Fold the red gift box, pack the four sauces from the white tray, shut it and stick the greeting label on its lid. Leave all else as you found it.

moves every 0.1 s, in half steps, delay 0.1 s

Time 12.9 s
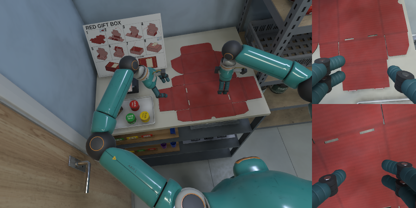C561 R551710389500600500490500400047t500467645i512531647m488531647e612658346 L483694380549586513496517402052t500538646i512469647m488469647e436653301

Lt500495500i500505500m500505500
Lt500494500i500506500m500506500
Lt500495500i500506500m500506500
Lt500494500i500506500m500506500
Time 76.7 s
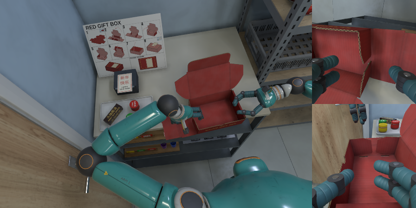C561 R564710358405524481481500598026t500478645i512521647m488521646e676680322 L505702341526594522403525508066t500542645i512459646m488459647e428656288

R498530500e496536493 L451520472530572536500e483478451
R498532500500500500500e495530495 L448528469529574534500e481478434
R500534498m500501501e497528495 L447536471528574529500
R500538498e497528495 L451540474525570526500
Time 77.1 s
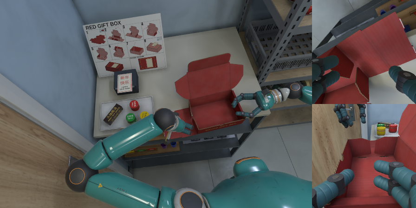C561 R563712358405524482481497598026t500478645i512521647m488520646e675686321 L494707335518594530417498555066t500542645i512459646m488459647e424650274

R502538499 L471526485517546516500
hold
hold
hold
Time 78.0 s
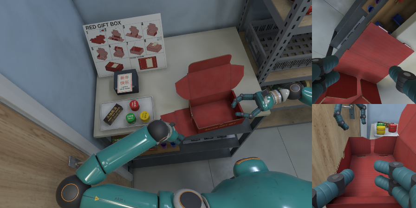C561 R563713358405525482480494598026t500478645i512521647m488521647e675687321 L491711333518593534430488570066t500542645i512459646m488459647e423647266

R504542499
R504542499
Rm500499500
hold
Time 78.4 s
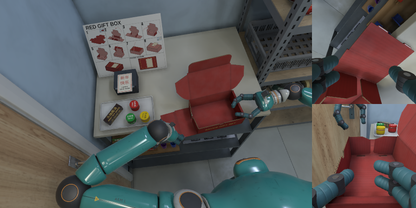C561 R563713358405525483480493598026t500478645i512521647m488522647e675688320 L490711333518593534430488570066t500542645i512459646m488459647e423647267

R504538501486500499500 L497504505501504502500
R502518500492500500500e497520495 L477530509507518504500
R501492502496500499500t500503500i500497500m500496500e499520494 L458556513513534507500
R501470502495498497500t500505498i500496499m500496499e498506500 L448566512519540509500
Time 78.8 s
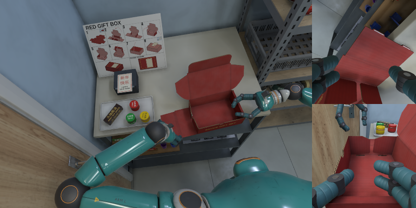C561 R563712358405526483481492598025t500478645i512521646m488520647e675690320 L486717334519592535441482579066t500542645i512459646m488459647e423646262

R502452500496494489500t500513495i500490497m500491497e495480511 L451562509519538509500
R495456503518482467500t500520492i500485495m500485495 L468538503511524505500
R486474507541470448500t500497502i500501501m500501501 L490516500
R481484512555464441500
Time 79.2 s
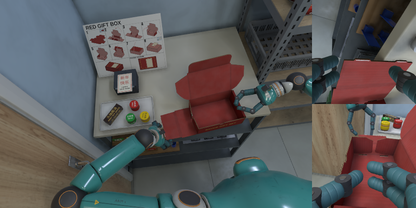C561 R562703359416549478466484593000t500493641i512510644m488509644e671678327 L479726335523589540457473586066t500542645i512459646m488459647e423644258

R481494512557462442500t500488505 L500504500
R481498512556454446500
R479502511553446451500
R477508509548438456500e406448539
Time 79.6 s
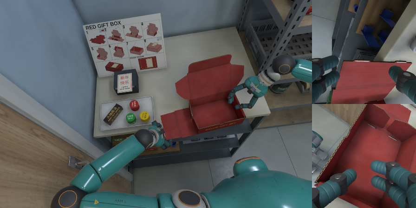C561 R558703362457589485423472557019t500481645i512517646m488517646e654661339 L479726335523589539457473586066t500542645i512459646m488459647e423645258

R478514507540430460500e404456531
R478518507534424463500e406468525
R476524505529424466500
R479542501524432469500
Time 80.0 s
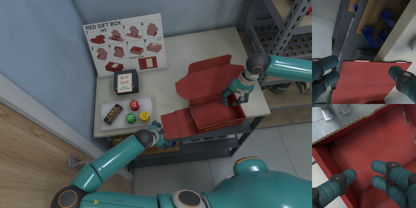C561 R555707363487599492401488507019t500481645i512517646m488517646e633654345 L479726335523589539457473586066t500542645i512459646m488459647e423645258

R485560503520446476500
R491582502511468488500
R498590500
R500574498500500500500e500534502
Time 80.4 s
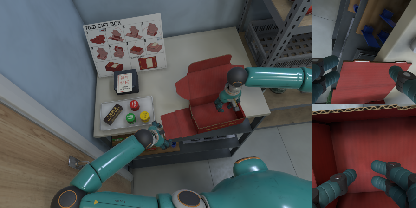C561 R553723364500600500402500480019t500481645i512517646m488517646e625660347 L479726335523589539457473586066t500542645i512459646m488459647e423645258

R500550498
R498530500
R498520500
R500522500
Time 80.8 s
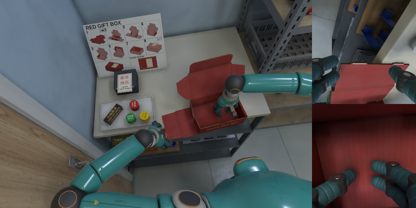C561 R553728364500600501402500480019t500481645i512517646m488517646e625662347 L479726335523589539457473586066t500542645i512459646m488459647e423645258

Ri500501501m500502501
Ri500502501
Rt500501500i500499500m500500501
Rt500505499i500497500m500497500 L500502502
Rt500507498i500495499m500495499 L505516497507496504500
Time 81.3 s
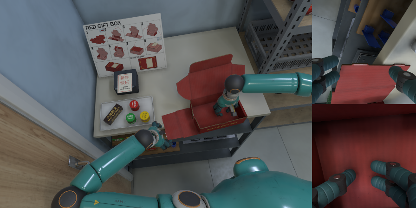C561 R553728364500600501402500480019t500480645i512517646m488516646e625662347 L479726335523589539457473586066t500542645i512459646m488459647e423645258

Rt500508498 L509530496513490507500
L503526513519492509500
L493512529523494506500
Rt500501500i500499500m500499500 L489482520519490490500
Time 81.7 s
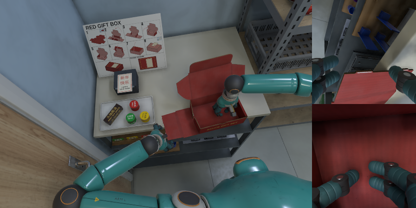C561 R552729364500600500402500480011t500486643i512514645m488514645e625663347 L479731337516585550454462580066t500542645i512459646m488459647e422649260

Rt500499501i500501501m500501501 L488450505513486472500
Rt500498501m500502501 L494436501505486460500
Rt500497501i500502501 L504436501501484455500
Rt500496502m500503501 L515444508494484457500
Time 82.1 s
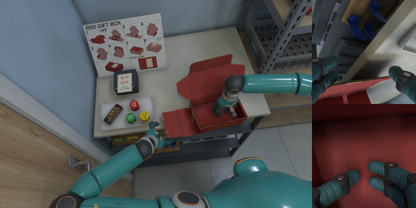C561 R552729364499600500402499480010t500486643i512514645m488514645e625663347 L479719338531575559436471571066t500542645i512459646m488458647e426636250

Ri500503501 L522456511488486464500m500501500
Rm500503502 L530462511482486465500t500499500i500501500
Ri500502502m500502502 L542464512474484463500t500495500i500504500m500504500
Rt500497502 L552466515470482462500t500491499i500507500m500507499
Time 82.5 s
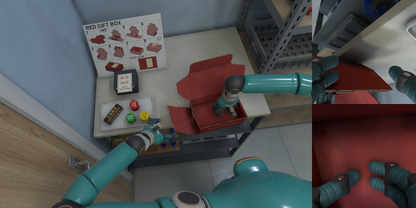C561 R552729364499600500402499480011t500487643i512514645m488514645e625663347 L484710339543572555425495565066t500542645i512459646m488458647e427635250

Ri500501501 L558472514466480463500t500486498i500511499m500511499
Ri500502501 L562478515460478468500t500501500i500501500m500501500
Rt500496502 L566486516454476477500
L565492520452474484500t500505501i500497501m500497501e491564590
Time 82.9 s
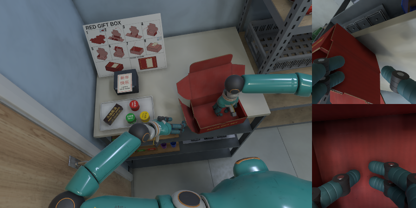C561 R552729364499600500402499480010t500487643i512514645m488514645e625663347 L497704342553573542418531549051t500534645i512466646m488465646e423646261

Rt500495502i500503502m500503502 L565498522451472488500e506556604
L558506524449470492500t500499500i500501500m500501500
L534520531450470492500t500494499i500505499m500504499
L513530538457470492500t500489499i500509499m500508499
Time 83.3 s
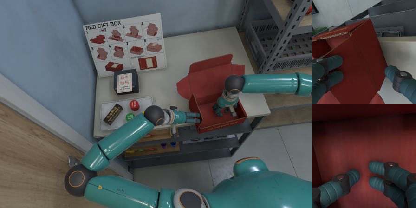C561 R552729364499600500402499480010t500486643i512514645m488514645e625663347 L510705346552581525415550515055t500537645i512464647m488465646e426657283

L507540532464472495500t500483497i500513498m500512499
L510544525471478501500t500501501i500500501m500499501
L514544526480484507500m500495502
L520544527484490517500t500507502i500494503
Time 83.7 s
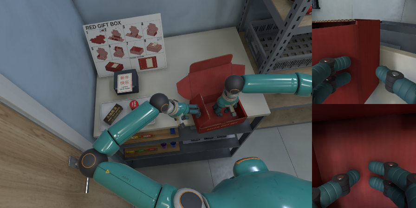C561 R552729364499600501402499480010t500486643i512514645m488514645e625663347 L512712352551585513416552485035t500527644i512474645m488474645e430663293

L529536525486494532500i500495502
L533526518489498547500t500499500i500500501m500501500
L524522510489500555500t500494499i500505499m500506499
L513524505490500551500
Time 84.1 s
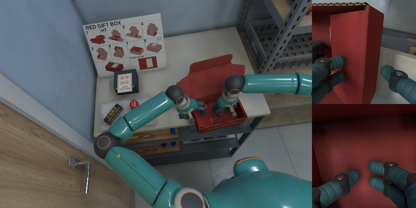C561 R552729364499600500402499480010t500486643i512514645m488514645e625663347 L518719356526596506406527478045t500531646i512468647m488468647e444663312

L503522503493500537500t500495499i500505499
L496520501494500523500t500496499i500504499m500504500
L492516500497500514500i500504500m500504500
L492512500498502508500t500497500i500504500m500504500
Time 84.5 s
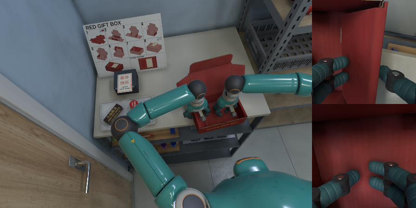C561 R552729364499600500402499480010t500486643i512514645m488514645e625663347 L518722356502600501403503477034t500525644i512473646m488474646e452662319

L494510501
L494510501500500502500t500498500i500503500m500503500
L490506500t500497500i500503500m500504500
L488502499500500498500i500503500
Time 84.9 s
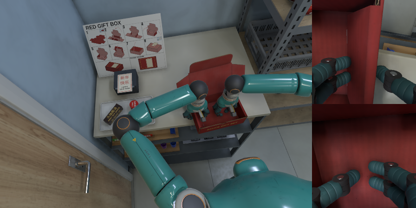C561 R552729364499600500402499480010t500486643i512514645m488514645e625663347 L517724356500600501403500477029t500522644i512476646m488476646e452663319

L490500500501500494500t500497499i500505499m500505499
L492498500503500488500t500497499m500506499
L494494501504500482500t500496499i500508499m500508499
L494492501505500481500t500496499i500508498m500508498e468496470
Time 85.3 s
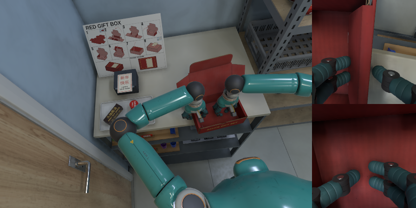C561 R552729364499600500402499480010t500486643i512514645m488514645e625663347 L516723355506600502403507477025t500519644i512476646m488476646e447663315

L494492501504500482500t500495499i500508498m500509498
L493494502503500486500t500495499i500509498m500510498
L495496503500500490500t500495499i500509498m500510498
L496498501499500494500t500495498i500510497m500511497
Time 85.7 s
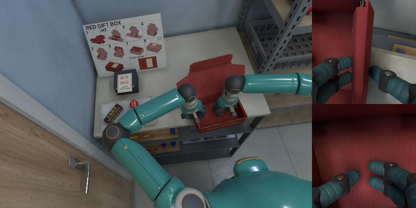C561 R552729364499600500402499480010t500486643i512514645m488514645e625663347 L516722355518598505404519477017t500513643i512479646m488479646e443663311

Lt500493498i500511497m500512497
Lt500492497i500511497m500512496
Lt500492497i500512497m500513496
Lt500491496i500513496m500514495
Lt500490496i500514495
Lm500515495
Lt500489495i500515495
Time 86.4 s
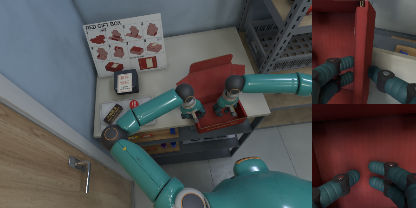C561 R552729364499600500402499480010t500486643i512514645m488514645e625663347 L516722355520598505405520477014t500512643i512481646m488481647e442663311

Lt500488494m500516494
Lt500487494i500516494m500517494
hold
Lt500486493i500517493m500518493
hold
Lt500485492i500518493m500519492
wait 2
L494496501503500495500
L494494501504500491500
L493494502502500492500
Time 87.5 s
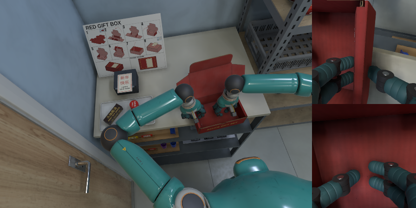C561 R552729364499600500402499480010t500486643i512514645m488514645e625663347 L516722355522597506405523477013t500512643i512481646m488481647e441664309

hold
hold
hold
hold
L505500503494500525500t500492497i500509497m500510497
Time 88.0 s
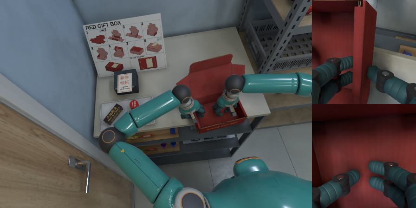C561 R552728364499600500402499480011t500486643i512514645m488514645e625663347 L515722355522597505405523477013t500512642i512481646m488481647e441664308

L513506505489500547500t500501500i500501500m500501500
L513514505491500537500t500501500i500498500m500498500
L509524504496500518500t500498499i500498501m500498501
L505526503498502508500t500498499i500497500m500498500
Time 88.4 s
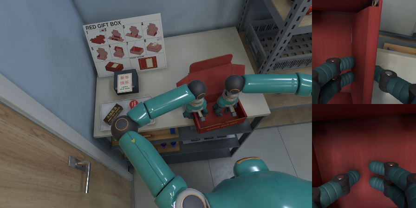C561 R552728364499600500402499480011t500486643i512514645m488514645e625663347 L517724356500600500403500476020t500516644i512480646m488479647e452662319

L505522503499502504500t500500501i500503499m500503499
L501516502500500500500t500492498i500511497m500511497
L496510499501500496500t500482492i500517494m500518494
L492508498t500478490i500518494m500518494
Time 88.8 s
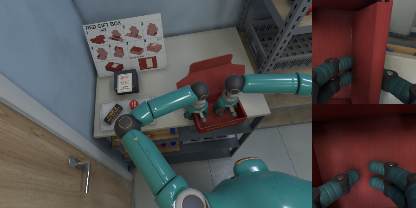C561 R552728364499600500402499480011t500486643i512514645m488514645e625663347 L517726356499600501403499477020t500517644i512480646m488480646e453663320

L490508500499500498500
L492504500499500494500t500481491m500517494
L492502498503500488500
L494498499504500482500t500483492i500515495m500515495
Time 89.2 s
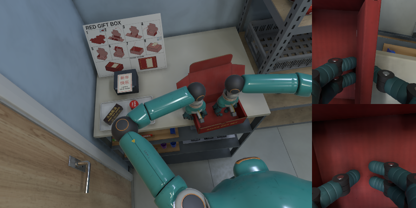C561 R552728364499600500402499480011t500486643i512514645m488514645e625663347 L516726355504600501403504477007t500511642i512486644m488486645e449664317

L496492501505500481500
L498488501504500482500t500486493i500512496m500512496
L498486501504500484500t500485493i500513495m500513495
L500490502503500488500m500514494
